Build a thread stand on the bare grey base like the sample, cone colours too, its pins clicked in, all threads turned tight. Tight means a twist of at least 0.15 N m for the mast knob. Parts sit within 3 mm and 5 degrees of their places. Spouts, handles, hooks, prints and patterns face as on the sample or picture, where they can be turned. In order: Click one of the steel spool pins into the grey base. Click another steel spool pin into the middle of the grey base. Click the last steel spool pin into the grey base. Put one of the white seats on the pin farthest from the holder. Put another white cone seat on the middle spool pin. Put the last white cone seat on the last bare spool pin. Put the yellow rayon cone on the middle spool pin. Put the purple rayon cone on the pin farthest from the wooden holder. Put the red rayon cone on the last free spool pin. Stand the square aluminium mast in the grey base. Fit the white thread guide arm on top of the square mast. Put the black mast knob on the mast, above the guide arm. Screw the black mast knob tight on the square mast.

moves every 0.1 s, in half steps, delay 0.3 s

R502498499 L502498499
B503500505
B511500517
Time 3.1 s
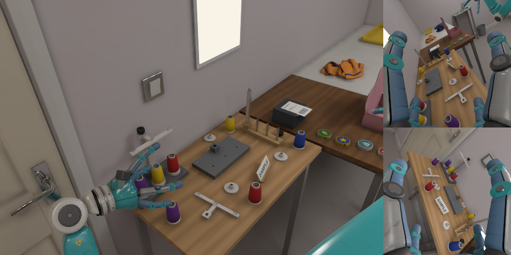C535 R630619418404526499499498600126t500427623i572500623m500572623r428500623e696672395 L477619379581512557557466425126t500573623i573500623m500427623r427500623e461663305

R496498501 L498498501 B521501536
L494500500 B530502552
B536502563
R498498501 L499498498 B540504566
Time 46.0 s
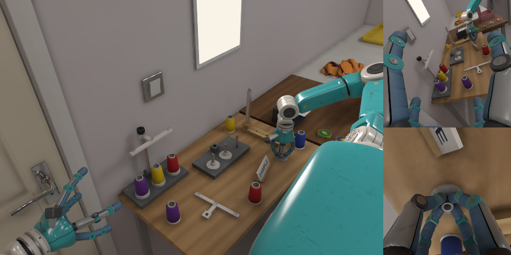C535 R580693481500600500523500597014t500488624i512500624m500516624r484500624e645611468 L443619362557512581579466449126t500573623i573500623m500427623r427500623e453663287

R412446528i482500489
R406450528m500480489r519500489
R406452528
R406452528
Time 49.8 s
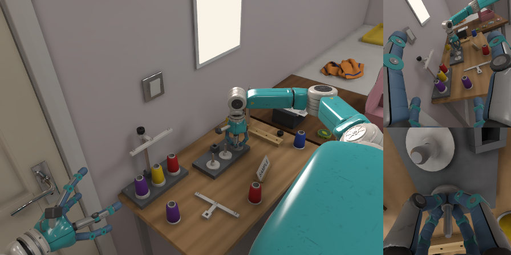C535 R537688494502600503522497597015t500489623i512500623m500517623r484500623e607633478 L443619362557512581579466449126t500573623i573500623m500427623r427500623e453663286

R500444500t500475500i526500500m500523500r476500500
R501430497505504502500t500482500m500516500r484500500
R499428496510508505500m500508500
R499442498517512506500t500496500
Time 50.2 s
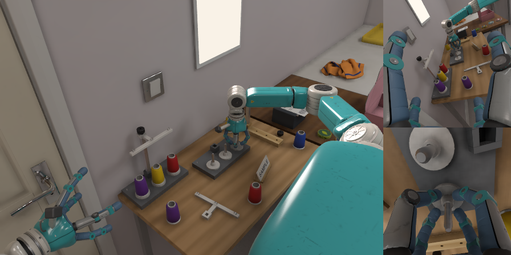C535 R537685494502600502522497597036t500477623i522500623m500526623r474500623e607632479 L443619362557512581579466449126t500573623i573500623m500427623r427500623e453663287

R500462504525516509500
R500480515530518510500
R499492524530518512500
R498498529530518512500
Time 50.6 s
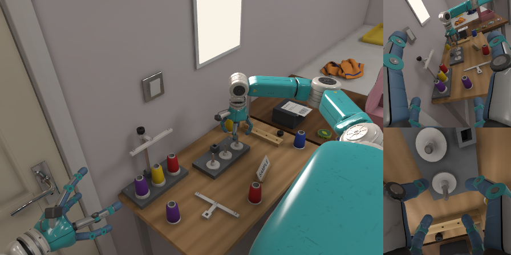C535 R537672494499599510528490596069t500459623i541500623m500541624r459500623e609626479 L443619362557512581579466449126t500573623i573500623m500427623r427500623e453663287

R499500530530518512500
R497500531530518512500
R498500533530518510500
R495502532530518510500
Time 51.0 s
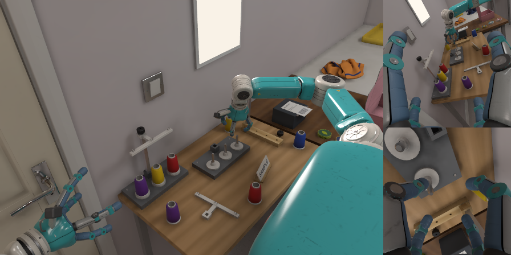C535 R536669499495594532542473587069t500459623i542500623m500541624r459500623e611624479 L443619362557512581579466449126t500573623i573500623m500427623r427500623e453663287

R495502532532518511500
R499506530532518511500
R500510528530518510500
R499512520523514508500
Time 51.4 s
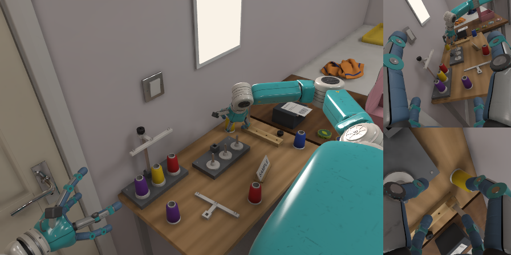C535 R536670507494584553556459572069t500459623i542500623m500541624r459500623e611626479 L443619362557512581579466449126t500573623i573500623m500427623r427500623e453663287

R499508513516510507500
R500502506510506503500
R503498501
hold
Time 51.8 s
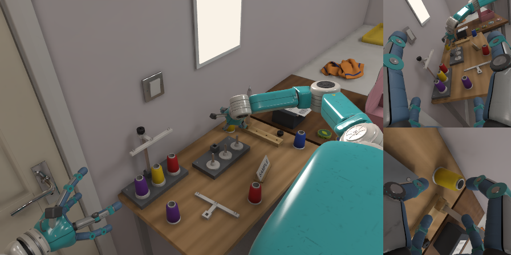C535 R535672514496571570567450554069t500459623i542500623m500541624r459500623e609630479 L443619362557512581579466449126t500573623i573500623m500427623r427500623e453663287

hold
R502508510t500502500i497500500m500497499r503500500
R502520523t500507499i490500499m500490498r510500499
R504528531t500502500i497500500m500496500r503500500
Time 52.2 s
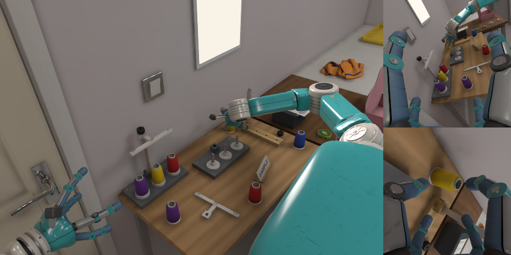C535 R535673515498568573569448550069t500459623i542500623m500541624r459500623e609631479 L443619362557512581579466449126t500573623i573500623m500427623r427500623e453663287

R502530533t500508499i489500498m500489498r511500498
R501532534500498500500t500498501i503500501m500504501r497500501
R499532535i503500500
R501530534
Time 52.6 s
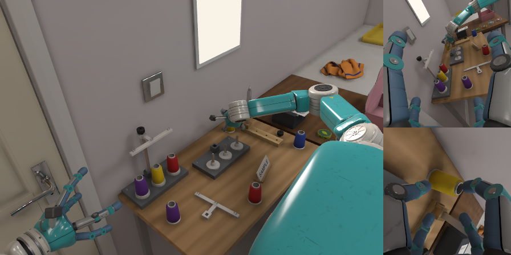C535 R536677520498568573569448550059t500463623i536500623m500535623r464500623e609632478 L443619362557512581579466449126t500573623i573500623m500427623r427500623e453663287

R500530532i503500500r497500500
R500526528m500501500
R501520523
R501508513
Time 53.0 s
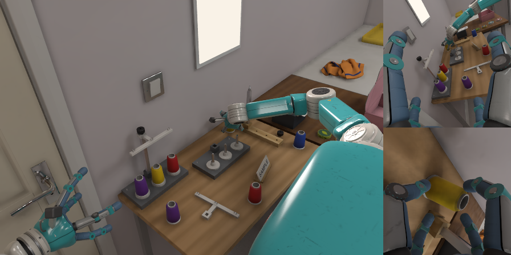C535 R535685528497568573569448551063t500461624i538500623m500538623r462500623e608635478 L443619362557512581579466449126t500573623i573500623m500427623r427500623e453663287

hold
hold
hold
Rt500505500i496500500m500495500r504500500
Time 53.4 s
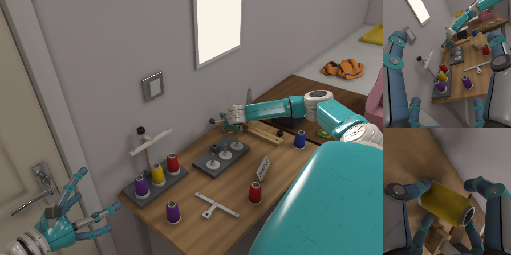C535 R535689532497568573569448551064t500461624i538500623m500539623r461500623e606638478 L443619362557512581579466449126t500573623i573500623m500427623r427500623e453663287

Rt500506500i495500500r505500500
Rm500495500
Rt500506500i495500500m500495500r505500500
Rt500506500i495500500m500494500r505500500
Rt500506500i495500500r505500500
Rt500506500i495500500m500494500r505500500
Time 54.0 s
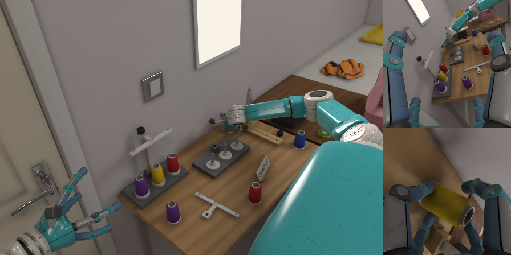C535 R535689532497568573569448551054t500467624i534500623m500534623r465500623e606638478 L443619362557512581579466449126t500573623i573500623m500427623r427500623e453663287

Rt500501499i495500500m500500499r505500500
Ri498500500r501500500
Rt500506498i495500499m500492498r505500499
Rt500510497i490500496m500487496r510500496
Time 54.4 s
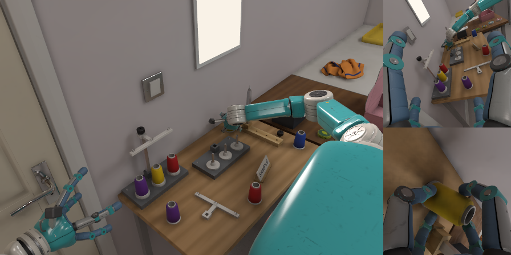C535 R535689532497568573569448551046t500472624i530500623m500531624r470500623e606638478 L443619362557512581579466449126t500573623i573500623m500427623r427500623e453663287

Rt500511496i487500495m500484495r513500495
R502494499t500510497
R502474499498494501500r510500497
R500450496497488499500t500507498i488500496m500485495
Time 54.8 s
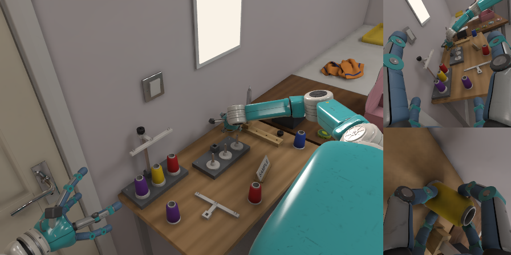C535 R535689532497568573569448551043t500474623i528500623m500530623r472500623e606638478 L443619362557512581579466449126t500573623i573500623m500427623r427500623e453663287

R496438469495478498500t500504499m500486496r504500499
R492440436492470497500i488501496m501486496
R489446416490466495500i488501496m501486495r503501499
R487452406490464495500i488501496m501486495r503501499
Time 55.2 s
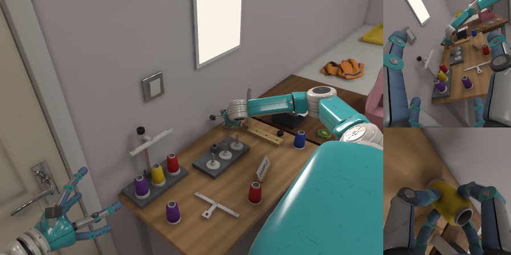C535 R535682531493569572565449556037t500479622i528500623m500529623r478500621e608635478 L443619362557512581579466449126t500573623i573500623m500427623r427500623e453663287

R485454403492464497500i488501496m502486495r503501499
R485456403492464497500i489502496m502486495r503502499
R483456403490466495500i489502496m502486495r503502499
R483456403490466495500i489502496m503486495r503502499
